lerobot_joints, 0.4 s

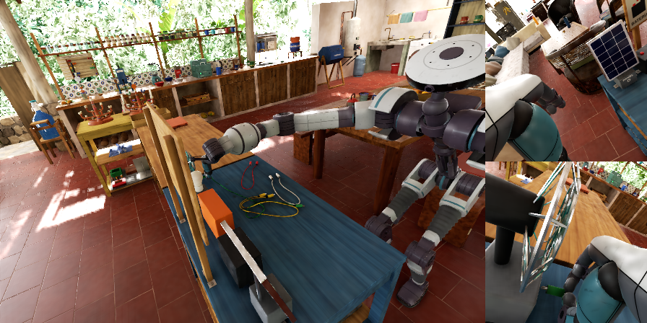R joints 116 50 -76 63 -140 102 -68, 891 -634 34, 11 -10 -99, -22 -97 7, 0, tips 23 47 133, 28 67 135, 9 55 82. L joints 117 59 -32 113 74 -113 39, 658 356 381, 0 0 -100, -100 0 0, 119, tips 21 14 152, 30 -130 154, 6 -130 154. Torso joints 277. Base. Camera 1157 395 676, -37 -79 -48, -87 48 -11
{"right_j1.pos": 115.8, "right_j2.pos": 49.5, "right_j3.pos": -75.8, "right_j4.pos": 62.6, "right_j5.pos": -139.6, "right_j6.pos": 102.3, "right_j7.pos": -68.4, "right_grip.pos": 0, "right_thumb_x.pos": 23.2, "right_thumb_y.pos": 47.0, "right_thumb_z.pos": 133.2, "right_index_x.pos": 27.5, "right_index_y.pos": 67.3, "right_index_z.pos": 135.2, "right_middle_x.pos": 8.6, "right_middle_y.pos": 54.8, "right_middle_z.pos": 82.2, "left_j1.pos": 116.8, "left_j2.pos": 58.6, "left_j3.pos": -31.8, "left_j4.pos": 112.8, "left_j5.pos": 74.3, "left_j6.pos": -112.6, "left_j7.pos": 39.2, "left_grip.pos": 100, "left_thumb_x.pos": 21.5, "left_thumb_y.pos": 13.7, "left_thumb_z.pos": 151.9, "left_index_x.pos": 29.9, "left_index_y.pos": -129.6, "left_index_z.pos": 153.6, "left_middle_x.pos": 5.8, "left_middle_y.pos": -130.1, "left_middle_z.pos": 154.5, "t1.pos": 276.6, "forward.pos": 0.0, "left.pos": 0.0, "turn_left.pos": 0.0}

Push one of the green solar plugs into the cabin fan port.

{"right_j1.pos": 116.4, "right_j2.pos": 47.3, "right_j3.pos": -75.9, "right_j4.pos": 58.7, "right_j5.pos": -140.0, "right_j6.pos": 101.0, "right_j7.pos": -69.4, "right_grip.pos": 0, "right_thumb_x.pos": 24.4, "right_thumb_y.pos": 51.0, "right_thumb_z.pos": 131.3, "right_index_x.pos": 28.1, "right_index_y.pos": 63.7, "right_index_z.pos": 133.1, "right_middle_x.pos": 8.6, "right_middle_y.pos": 54.8, "right_middle_z.pos": 82.1, "left_j1.pos": 116.8, "left_j2.pos": 58.6, "left_j3.pos": -31.8, "left_j4.pos": 112.8, "left_j5.pos": 74.3, "left_j6.pos": -112.5, "left_j7.pos": 39.2, "left_grip.pos": 100, "left_thumb_x.pos": 21.5, "left_thumb_y.pos": 13.7, "left_thumb_z.pos": 151.9, "left_index_x.pos": 29.9, "left_index_y.pos": -129.6, "left_index_z.pos": 153.6, "left_middle_x.pos": 5.8, "left_middle_y.pos": -130.1, "left_middle_z.pos": 154.5, "t1.pos": 276.6, "forward.pos": 0.0, "left.pos": 0.0, "turn_left.pos": 0.0}
